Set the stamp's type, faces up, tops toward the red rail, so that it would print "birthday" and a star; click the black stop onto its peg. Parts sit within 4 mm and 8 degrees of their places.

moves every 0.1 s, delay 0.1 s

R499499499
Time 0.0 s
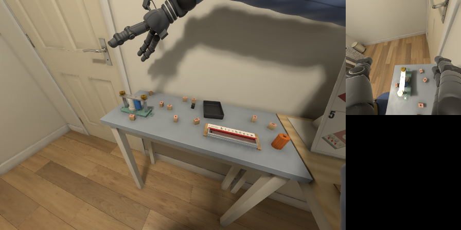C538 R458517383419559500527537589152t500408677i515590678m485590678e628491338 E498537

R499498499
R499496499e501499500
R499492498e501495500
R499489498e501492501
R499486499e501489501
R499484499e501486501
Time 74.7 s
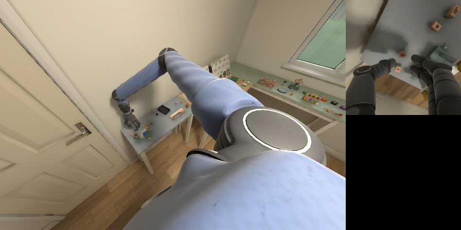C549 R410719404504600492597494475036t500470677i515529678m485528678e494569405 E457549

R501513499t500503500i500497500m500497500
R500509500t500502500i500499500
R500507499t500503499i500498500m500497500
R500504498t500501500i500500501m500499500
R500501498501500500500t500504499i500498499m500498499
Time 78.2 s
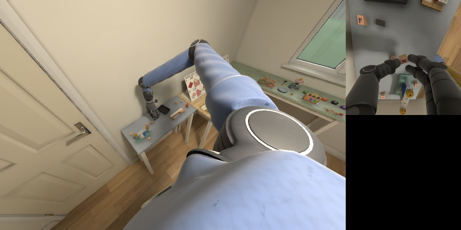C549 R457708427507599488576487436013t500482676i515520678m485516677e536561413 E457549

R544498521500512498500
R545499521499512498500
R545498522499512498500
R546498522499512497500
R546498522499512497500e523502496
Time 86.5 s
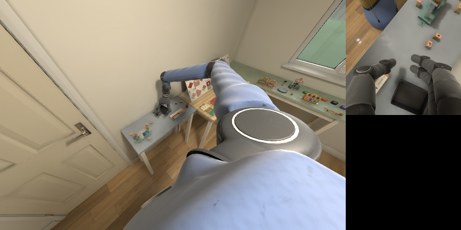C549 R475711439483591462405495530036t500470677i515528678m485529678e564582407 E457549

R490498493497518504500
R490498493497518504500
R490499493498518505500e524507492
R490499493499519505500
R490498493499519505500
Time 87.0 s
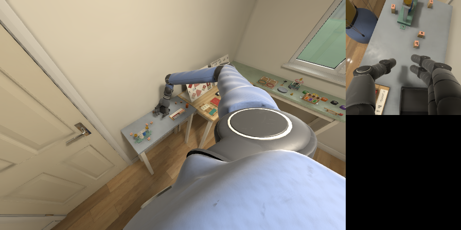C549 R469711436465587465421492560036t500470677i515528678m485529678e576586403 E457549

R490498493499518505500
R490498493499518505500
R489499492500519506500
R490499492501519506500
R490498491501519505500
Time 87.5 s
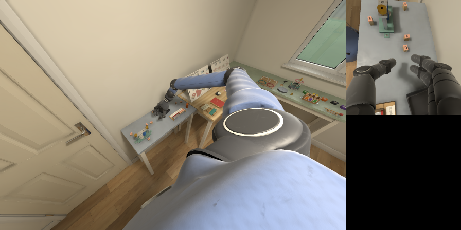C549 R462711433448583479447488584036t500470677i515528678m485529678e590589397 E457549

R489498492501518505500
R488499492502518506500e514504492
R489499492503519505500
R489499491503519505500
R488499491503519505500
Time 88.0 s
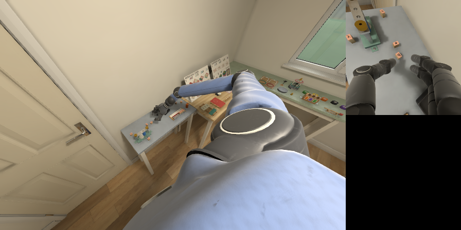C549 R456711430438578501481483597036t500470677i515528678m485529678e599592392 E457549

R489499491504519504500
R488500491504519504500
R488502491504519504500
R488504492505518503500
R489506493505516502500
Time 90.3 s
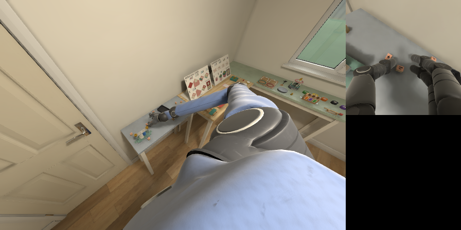C549 R446719426444569545538474589036t500470677i515528678m485528678e596609388 E457549

R500510498i500498499m500498499
R501507499501500500500t500503499i500497499m500497499
R501504498t500500501i500499500m500499500
R500501498t500503499i500497500m500498500
Rt500501501i500500501m500499501
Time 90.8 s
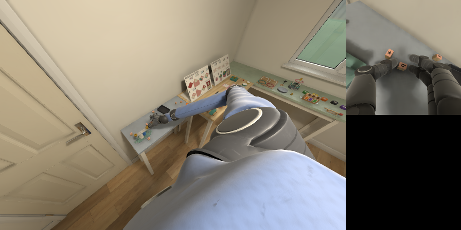C549 R446725426443569544537473589029t500473676i515524678m485524677e594612387 E457549

Rt500502500i500499500m500499500
Rt500502500i500498500m500498500
Rt500505500i500495500m500495500
Rm500496500
Rt500504500i500495500m500496500
Rt500504500i500495500m500496500
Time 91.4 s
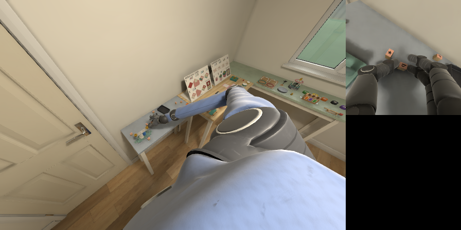C549 R446725426443569544537473589018t500479676i515519678m485520678e594612387 E457549

Rt500505500m500499500
Rt500502499i500499499m500499499
R500499499t500503498i500499499m500496498
hold
Rt500504499i500498500m500494499
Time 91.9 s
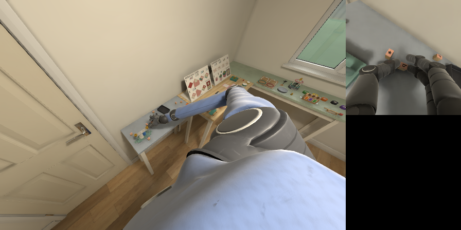C549 R446725426443569544537473589014t500481676i515515677m485520678e594612387 E457549

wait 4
Ri500499499m500494498
hold
R501498498
hold
hold
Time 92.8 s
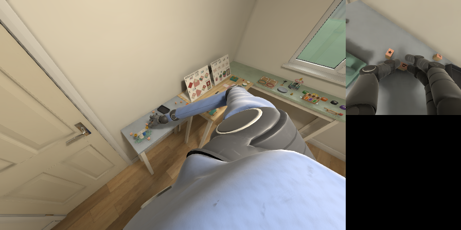C549 R446725426443569544537473589012t500482676i515513676m485519678e595612386 E457549

hold
R502489500500499500500
R506478501500497500500
R515471505500492501500e520470504
R524471509499486501500
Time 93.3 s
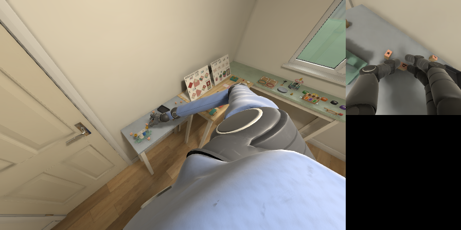C549 R449717427440569541532473591012t500482676i515513676m485519678e600605387 E457549

R529476512499483501500
R531483512499482501500
R532491512498481500500
R532496513498481500500
R531498513499481501500
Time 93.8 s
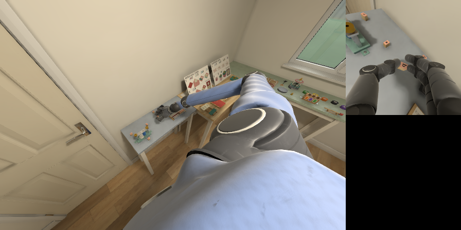C549 R465710433430569518501475597012t500482676i515513676m485519678e612589386 E457549

R531498513499481501500
R531498513498481500500
R532499513498482500500
R531499513499482500500e492497506
R531499513499481500500e487498509
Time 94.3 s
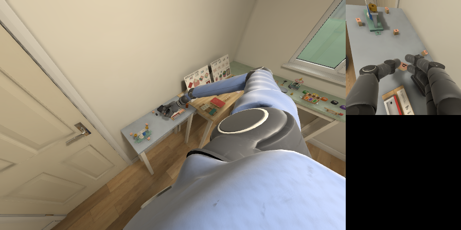C549 R481710439427568495471477593012t500482676i515513676m485519678e614584386 E457549

R530498513498481500500e482501511
R530499513498482500500e478503513
R530499513499482499500
R529499512499481499500
R529499512499481499500
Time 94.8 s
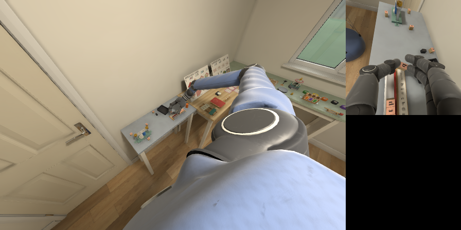C549 R500710447434568467439478576012t500482676i515513676m485519678e603583393 E457549

R528499512499482499500
R525501510498483499500
R521503509499485499500
R514506507500490498500
R508508503500494498500
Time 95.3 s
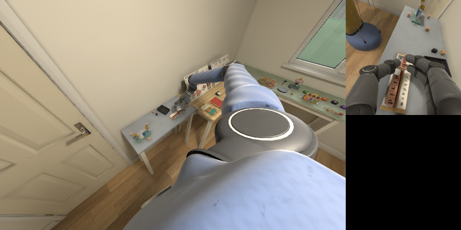C549 R513712452446567450421479557012t500482676i515513676m485519678e581583402 E457549

R503505499
R501501497500498499500
hold
hold
hold
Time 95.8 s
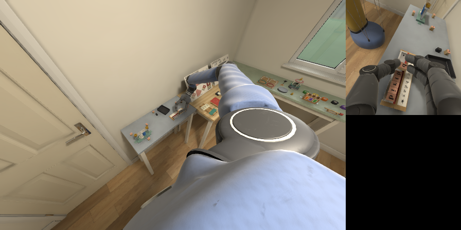C549 R514714453448568448419480555012t500482676i515513676m485519678e576584404 E457549

hold
hold
R500498497
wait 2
R501505496501499500500
R501510495
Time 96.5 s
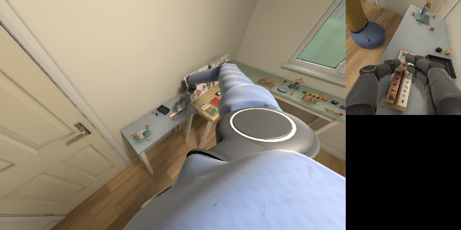C549 R514714453448568448419480554012t500482676i515513676m485519678e576584403 E457549

R501510496501499500500
R500507497
R500505498
R500502498
R499500498
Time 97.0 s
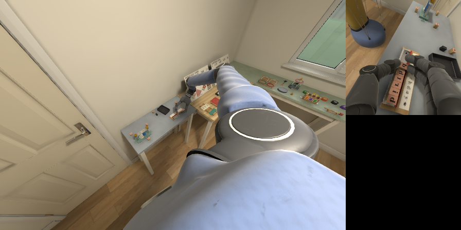C549 R514719452449568447418480553012t500482676i515513676m485519678e574587403 E457549

R499500498
R500501497503500502500
R502502496505500505500
R504502496506500506500
R504502497506501505500
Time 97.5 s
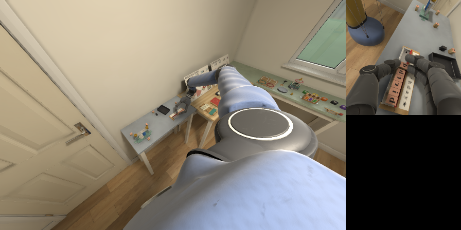C549 R515721452446568451419473552012t500482676i515513676m485519678e580588401 E457549

R503500498504501503500
R502499499502500502500
R500499498501500501500
hold
hold
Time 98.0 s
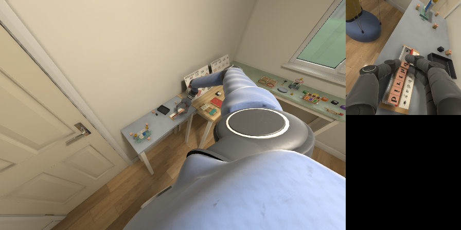C549 R515722452443568454420467550012t500482676i515513676m485519678e585588400 E457549

hold
R500496498
R500493498
R500489498
R500487498499500500500
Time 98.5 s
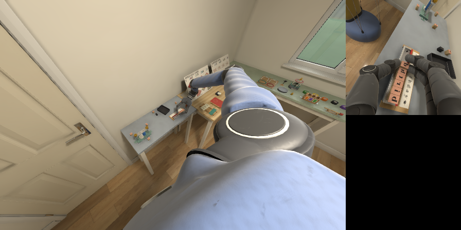C549 R515720452443568454420467550012t500482676i515513676m485519678e586587399 E457549

R498485498494500495500
R494484499490500491500
R494488500493500493500
hold
hold
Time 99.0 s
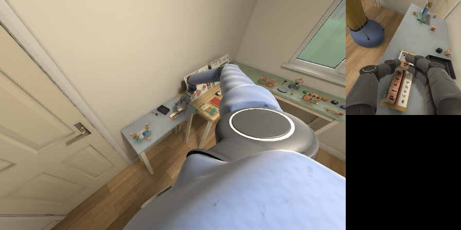C549 R514714452449568448418479554012t500482676i515513676m485519678e578584403 E457549

hold
R501505497500499502500
R502512497500498504500
R501512497500499503500
R500508498
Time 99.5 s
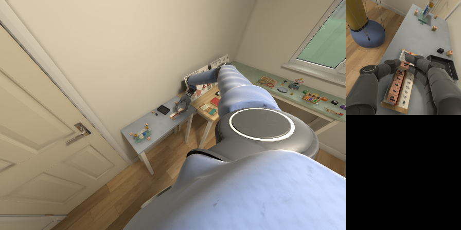C549 R515718452447566447418477552012t500482676i515513676m485519678e573588403 E457549

R501504498
R501501497t500503499m500493497
R500500498
R499500498501500501500
R500501497503500503500
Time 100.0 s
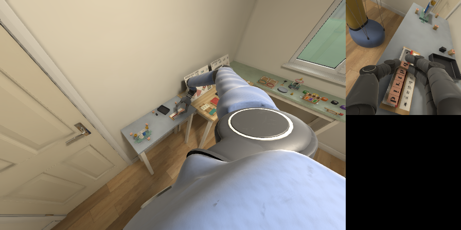C549 R515720452447566447418476552012t500482676i515513676m485519678e572589403 E457549

R502502496505500505500
R503501497506500506500
R503500497505501505500
R503498498504501503500
R502498498503500502500
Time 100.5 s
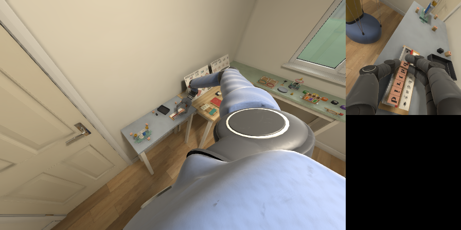C549 R516722452442566452420465550012t500482676i515513676m485519677e583590400 E457549

hold
hold
R501498499
hold
Rt500503499m500495499
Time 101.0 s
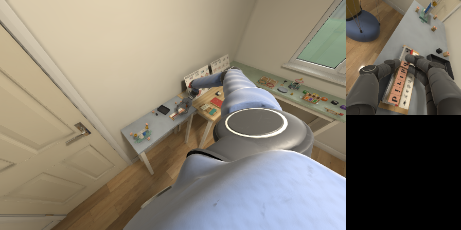C549 R516722452441566454421463549012t500481676i515513676m485519678e584590399 E457549

Rt500501500m500498500
Rt500499500i500501500m500501500
Rt500498500i500503500m500502499
Rt500496500i500504500m500503499
Rt500495499i500505500m500504499
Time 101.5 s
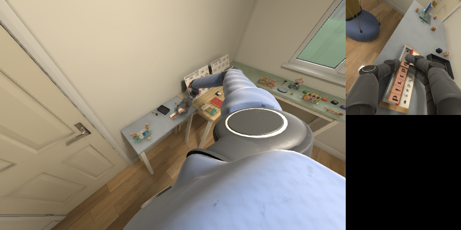C549 R516722452441566454421463549015t500480677i515514676m485521678e584590399 E457549

Rt500495500i500507501m500504500
Ri500507501
R499496497t500495501i500509502m500504501
R497488496500499500500t500495500i500508501m500504501
R494479495500497500500
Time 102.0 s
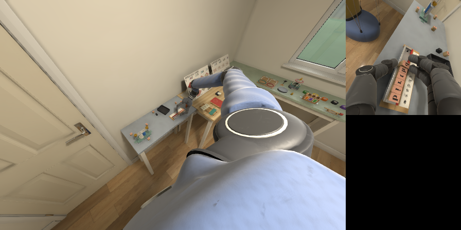C549 R516721452441566454421463549027t500474677i515522677m485525678e584590399 E457549

R483474490502492498500
R470475483503487496500e475479513
R462483479503484495500e461483516
R460492479504482495500e452490516
R459497478504481496500e447494515
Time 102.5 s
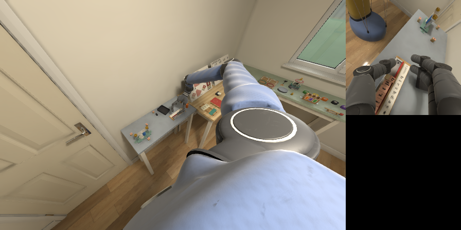C549 R502711445455571446411466530036t500470676i515528678m485528678e575579405 E457549

R459497478504482496500
R459497477505482496500
R460497477505482497500
R459498477506482497500
R459498477506482497500
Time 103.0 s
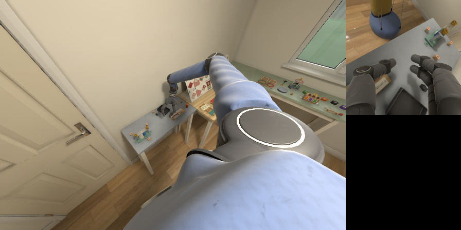C549 R481711433479579442405471495036t500470676i515528678m485528678e553574410 E457549

R459498477506482498500e447493505
R461498477506482499500
R461497477506482499500
R460498476506482499500
R460498477506482500500
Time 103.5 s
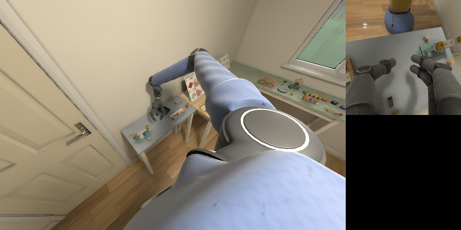C549 R460711422501585448412476459036t500470676i515528678m485528678e529570411 E457549

R461498477506483501500e452494496
R460498477507483501500
R460498477507482501500
R461498476506482502500
R461497477506483503500
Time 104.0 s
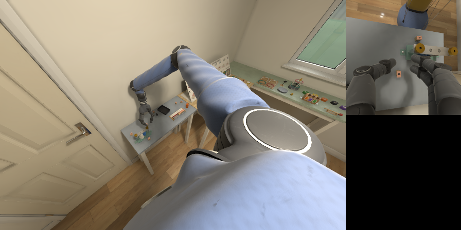C549 R440711411514590460429481432036t500470676i515528678m485528678e510566409 E457549

R462498477506483503500
R462499476505483503500e457494486
R461499476505483504500e462501487
R461499478505483504500e468510487
R467504480504485504500
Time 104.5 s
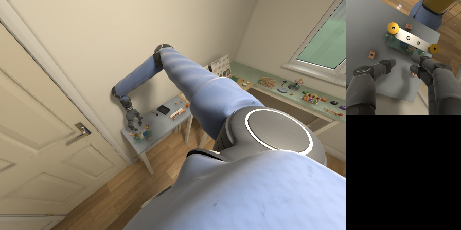C549 R417711399520595476459486410036t500470676i515528678m485528678e486565402 E457549

R472508482504487504500
R481511487503491503500
R490511492501495501500
R497507497
R499501498501500501500
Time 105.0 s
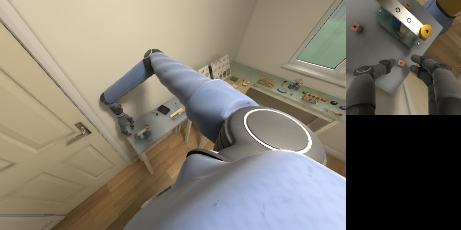C549 R406716393520597484477489403036t500470676i515528678m485528678e477568398 E457549

R500498499
hold
hold
hold
hold
R500498500
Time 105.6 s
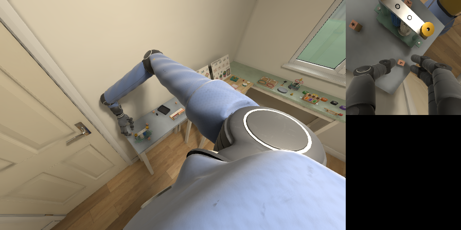C549 R405716393519597485477489403036t500470676i515528678m485528678e478568398 E457549

hold
hold
R500499498
hold
R500502498t500502500i500499500m500498500
R500508499t500505499i500497499m500496499
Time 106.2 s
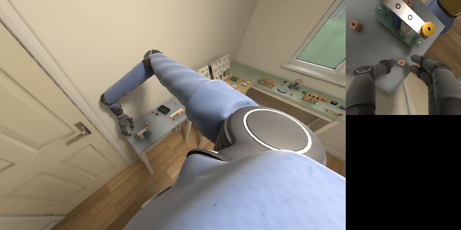C549 R405717393519597485477489403036t500470676i515528678m485528678e478568398 E457549

R500513499t500501500i500499500m500499500
R500513499500499500500t500503499i500497499m500497499
R500511499t500500501i500501500m500499500
R500508499500500500500t500503500i500498500m500497500
R501505499t500499500i500501500m500501500
